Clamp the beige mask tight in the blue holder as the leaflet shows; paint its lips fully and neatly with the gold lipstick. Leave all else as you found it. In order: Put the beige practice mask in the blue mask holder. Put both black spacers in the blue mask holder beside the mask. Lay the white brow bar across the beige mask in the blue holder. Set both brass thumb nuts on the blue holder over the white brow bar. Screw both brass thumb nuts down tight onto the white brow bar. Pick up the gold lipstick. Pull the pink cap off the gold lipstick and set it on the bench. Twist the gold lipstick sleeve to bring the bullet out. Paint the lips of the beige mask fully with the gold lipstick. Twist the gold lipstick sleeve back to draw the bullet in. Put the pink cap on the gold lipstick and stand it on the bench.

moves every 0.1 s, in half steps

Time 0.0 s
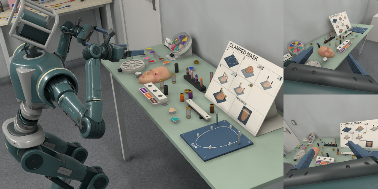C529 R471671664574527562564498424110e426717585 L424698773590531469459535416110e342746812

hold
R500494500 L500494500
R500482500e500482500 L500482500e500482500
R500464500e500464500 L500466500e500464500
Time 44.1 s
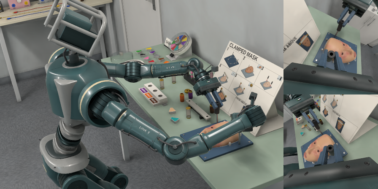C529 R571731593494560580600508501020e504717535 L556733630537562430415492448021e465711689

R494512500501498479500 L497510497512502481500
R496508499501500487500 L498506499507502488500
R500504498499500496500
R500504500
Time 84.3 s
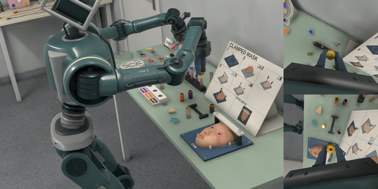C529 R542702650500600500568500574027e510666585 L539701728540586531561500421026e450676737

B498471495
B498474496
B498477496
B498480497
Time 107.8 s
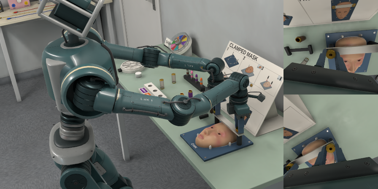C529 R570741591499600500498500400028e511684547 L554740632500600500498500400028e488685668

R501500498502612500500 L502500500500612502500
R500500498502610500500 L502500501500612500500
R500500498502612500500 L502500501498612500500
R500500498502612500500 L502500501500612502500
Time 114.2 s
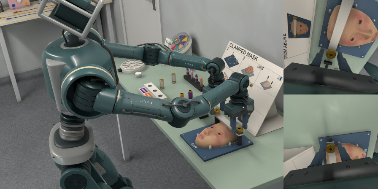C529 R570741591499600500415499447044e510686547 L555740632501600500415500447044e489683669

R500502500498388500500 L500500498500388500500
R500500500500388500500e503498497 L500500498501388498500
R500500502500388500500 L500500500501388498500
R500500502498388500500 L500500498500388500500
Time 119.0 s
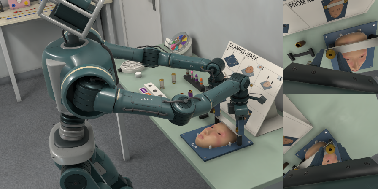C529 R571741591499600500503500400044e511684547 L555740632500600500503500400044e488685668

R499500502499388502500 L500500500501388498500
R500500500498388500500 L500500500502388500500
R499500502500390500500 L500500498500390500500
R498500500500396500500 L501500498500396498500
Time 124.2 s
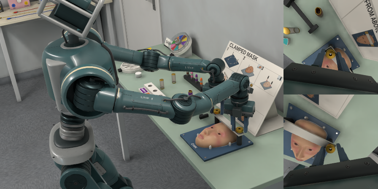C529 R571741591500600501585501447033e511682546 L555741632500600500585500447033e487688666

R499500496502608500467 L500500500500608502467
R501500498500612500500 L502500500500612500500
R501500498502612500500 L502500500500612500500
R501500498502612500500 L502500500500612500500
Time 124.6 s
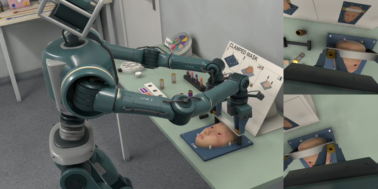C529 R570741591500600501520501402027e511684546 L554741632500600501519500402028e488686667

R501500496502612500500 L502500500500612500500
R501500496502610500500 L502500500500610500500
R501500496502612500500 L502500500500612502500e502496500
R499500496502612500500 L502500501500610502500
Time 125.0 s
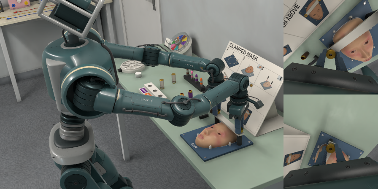C529 R570742591499600500441499419026e511685547 L554741632500600500440501420028e488684668

R499500496504612499500e494516501 L502500501499612502500
R499498496504612499500 L504500501498612500500
R499498496502612500500 L504500501500610500500
R497498497502612500500 L504500501500610500500
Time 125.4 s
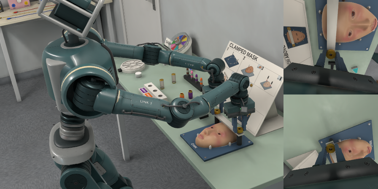C529 R570742591499600501400499490026e509687548 L555741632500600500400500490028e489682669

R497498497502612500500 L504500501500612500500
R498498499502604500500 L504500499500604500500
R498498499500564500500 L504500501500564500500
R498498499500524500500 L502500500500524500500
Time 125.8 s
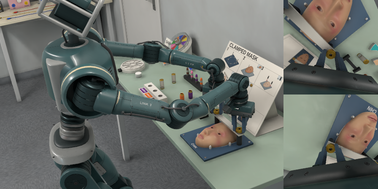C529 R570742591499600501417499556026e509689549 L555741632500600500417500556028e489680669

hold
hold
R497498497498452500518 L502500500500452500516
R497498497498406500500 L502500500500406500500
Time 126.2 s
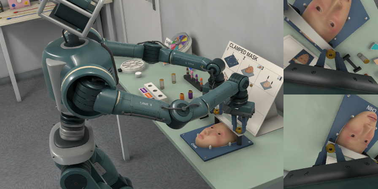C529 R570742591499600501416499555026e509689548 L555741632500600500416500555028e489680669

R500498498498388500500 L500500500500388500500e497514497
R502500500498388500500 L498500500501386498500
R502500500498388500500 L500500500501388498500
R502500500498386500500 L500498500500388498500
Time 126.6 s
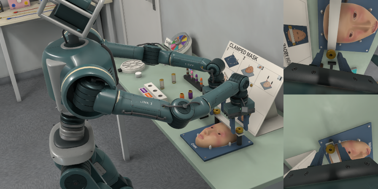C529 R570741590499600500406499466044e510687547 L555741632501600500406501466044e489683669

R502500500498386500500 L500500498500388500500
R500500502498390500500e500496502 L500500500500390500500
R502500501498390500500 L500500498500388498500
R500502502498390500500 L500500498500388498500
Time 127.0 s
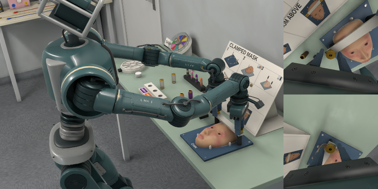C529 R570742591499600500462500408044e510685547 L555741632500600500462500408044e488684668

R500500502498388500500 L500500500500388500500e496514493
R500500500498390500500 L500500500500390500500
R500500500498388500500 L500500498502388500500
R500500502500388502500 L501500498502390500500
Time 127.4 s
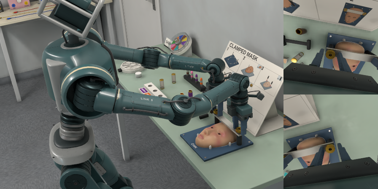C529 R570742591499600500533500406044e511683546 L555741632500600500534500406044e488686667

R500500502500388502500 L500500500500390498500
R500500500498398500500 L500500500500396498500
R498500500498436500500 L500500500500434500500
R500500500500476500500
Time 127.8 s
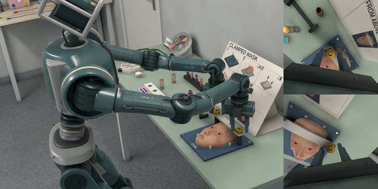C529 R570741591499600500591501458044e512682546 L555741632500600500591500458044e487688665

R500500500
hold
R500500500500500500500
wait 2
L500498500
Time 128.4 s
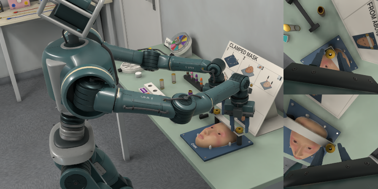C529 R570742591499600501591501459044e512682546 L555741632500600500591500459044e487688665

hold
hold
hold
R500500500500544500460 L500500500500544500460
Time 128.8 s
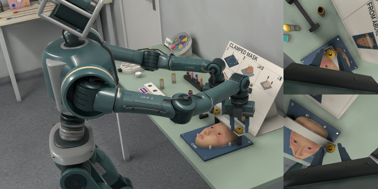C529 R571741591499600501590501456044e512682546 L555741632500600500590500455044e487688665

R500500500502590500460 L498500500500588500460
R500500500502606500460 L498500500500604500460
R500500498502608500465e495512505 L498500500500608502467e501496504
R501500498500606500500 L502500500500608502500
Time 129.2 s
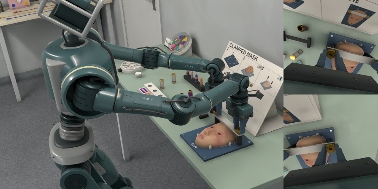C529 R570742591499600501533501406028e511683546 L554741632500600500533500405026e488686667

R501500498502608500500 L502500500500608502500
R501500498502610500500 L502500500500608500500
R501500496500608500500 L502500500500606500500
R501500496500608500500 L502500500500608502500
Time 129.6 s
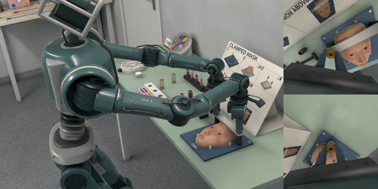C529 R570741591499600501455500411028e510685547 L554741632501600500456500410027e488684669

R499500496502610500500 L502500500500612502500
R499500496502610500500 L500500500500612500500
R497500497500610500500 L500500500500610500500
R497500497500608500500 L500500502500610500500
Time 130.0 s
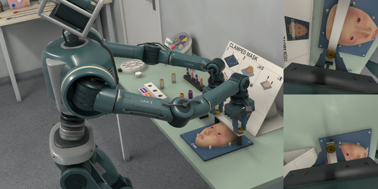C529 R570741591499600500405499470028e510686547 L555741632500600499405500470028e489682669

R496500499502600500500 L500500502500600500500e504498499
R498500499502566500500 L500500502502566500500
R498500500500526500500 L502500500502526500500
hold
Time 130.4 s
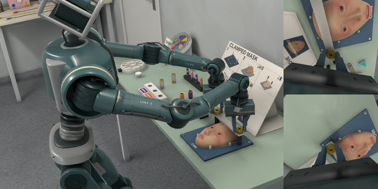C529 R570741590499600500400499509028e509687547 L555741632500600500400500508028e489682669

hold
R499500502502528500500 L500500500500530500500
R499500502502554500500 L500500500500554500500
R500500502500540500500 L500500502500540500500
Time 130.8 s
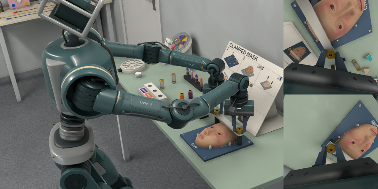C529 R570741591499600500405499532027e509688548 L555741632500600500405500532027e489681669

R500500502500514500500
hold
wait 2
R500500500500500500518 L500500500500498500518
hold
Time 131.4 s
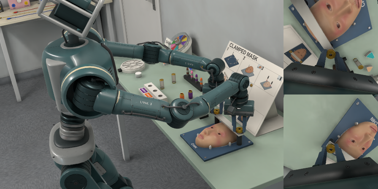C529 R570741591499600500406499534026e509688548 L555741632500600500406500535026e489681669

hold
hold
R500498500 L500494500
R500484500 L500466500
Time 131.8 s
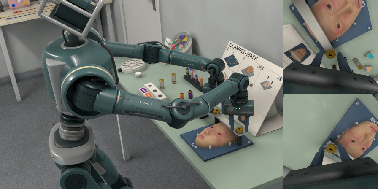C529 R570741591499600500406499534044e509688548 L555740632500600500406500534044e489681670

R500468498 L501438504500498498500
R500452498e505490497 L503434528498484492500
R500444500 L503442561497466486500
R500460502 L503460586493452481500
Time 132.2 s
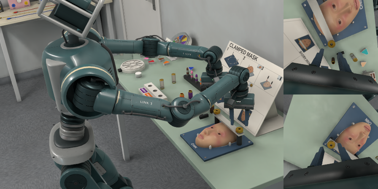C529 R570732590499600500406499534044e510685547 L555727639506600499403506522044e488676679

R500480500 L504472596493446479500
L503482602491442480500
L503488602488442478500e446516578
L503496602488442476500
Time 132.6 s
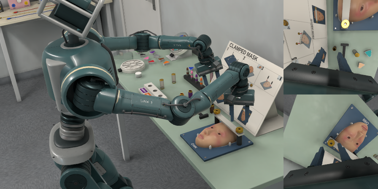C529 R570729590499600500406499534044e511684547 L556723661523597498405522479044e478678698

L503502602486444477500
L503504602482444478500
L503504602480444478500
L503504602478446479500
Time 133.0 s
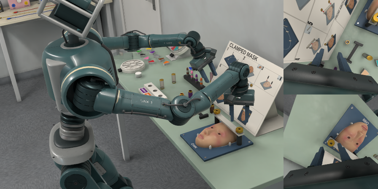C529 R570729590499600500406499534044e511684547 L556723683540592499427531439044e465681710

L503506600476448477500
L503510602473450476500
L502512603471450476500
L501518601470452479500
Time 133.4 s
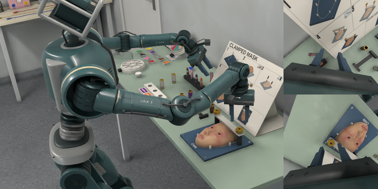C529 R570729590499600500406499534044e511684547 L557725705555584500462525411044e453684718

L502524597468454479500
L502530597467456477500
L501530593470460479500
L501520560480474487500
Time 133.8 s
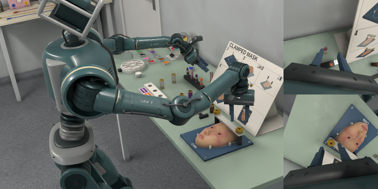C529 R570729590499600500406499534044e511684547 L558731726568574500496504400044e445687720

L501508527490488494500
L501502506
hold
L500502498502500500500
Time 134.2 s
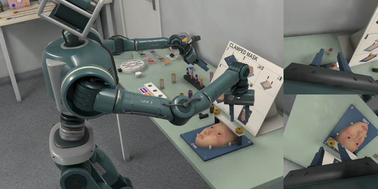C529 R570729590499600500406499534044e511684547 L558732730570572501502500400044e445688720

hold
hold
hold
L513522501500500500497
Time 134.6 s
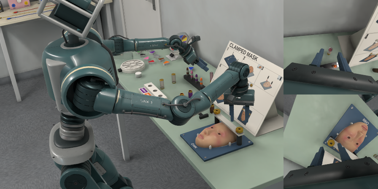C529 R570729590499600500406499534044e511684547 L558732730570572502502500400044e444688720

L523544500
R500500500 L528552497500500502500
L524544498
L520532499500500500500
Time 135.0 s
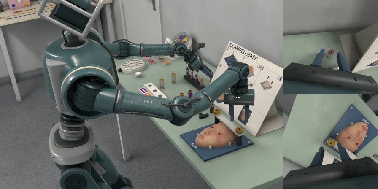C529 R570729590499600500406499534044e511684547 L563741730569572501502500400041e451692714

L516524500
L513516501
L506510500
L502504501
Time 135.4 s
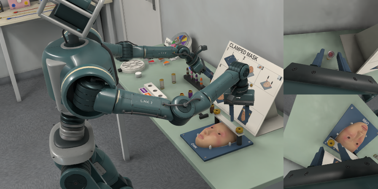C529 R570729590499600500406499534044e511684547 L566746730569572501502500400041e455693711

hold
hold
R500500500500500500490 L500500500500500500460
hold
hold
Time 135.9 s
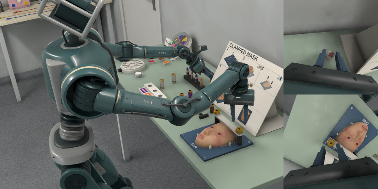C529 R570729590499600500406499534034e511684547 L566746730569572501502500400026e455693711

hold
hold
hold
R499496502502496500500 L500496500
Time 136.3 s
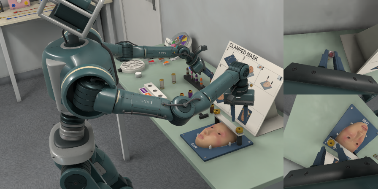C529 R570729590499600500406499533034e511684547 L566746730569572501502500400017e455693711

R487480516519478493500 L502468500
R476462529536458487500 L501436498
R469454533543450483500 L496410493498500499500
R468450535545448480500 L490402486495502497500
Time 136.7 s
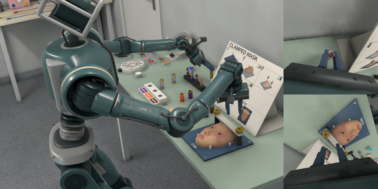C529 R565721596506596526400505504034e509690537 L565731729570572501502499400017e453689715

R468450535545448476500 L476408469488502495500
R467448533544450472500 L460418448481504490500
R467446533543452466500 L448432435476504488500
R469446533542456462500 L449438428472506487500
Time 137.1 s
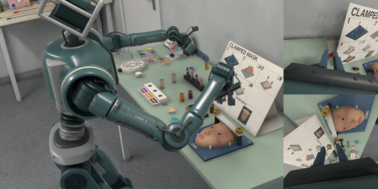C529 R558709604512580559409533474034e503697526 L556714717575565490499486401017e441684722

R469446533541460459500e467540477 L454442419465508486500
R469444531541462457500 L460442409459510486500
R468442529540466453500 L467444405454512483500
R470442528540470448500 L475444401450514482500
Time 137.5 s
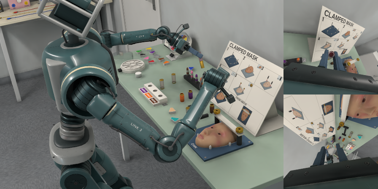C529 R552697610516553583435569468034e496705521 L548701698580549466488457410017e430682726

R468442529539474444500 L478444398448516482500
R468442527539478444500 L480444398447518485500
R468440527539484443500 L480444398447520487500
R470442528537488443500e463544526 L481444400447520487500
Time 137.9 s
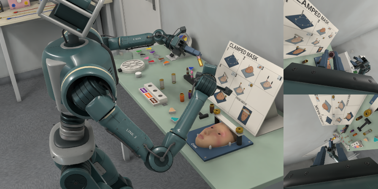C529 R545685616518519596476596485034e488713521 L543689676577522440471429436017e428688725

R478450543533490450500 L479446400449522488500
R486462557525494461500 L479446402448524491500
R493478545515496478500 L485448403448528491500
R498494523 L497456406448530491500
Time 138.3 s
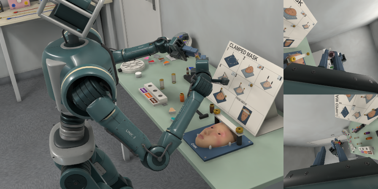C529 R542678626516500599500600500034e485719531 L539678655564490424456414474017e432702716

R501500506500500498500 L527480419451532494500
L550502436455532495500
L542506460472522495500
R500500500 L520504480487510497500
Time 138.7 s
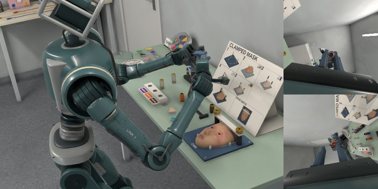C529 R543678626516500599500600500034e486718531 L547677643548466419450414507017e447716696

hold
hold
hold
hold
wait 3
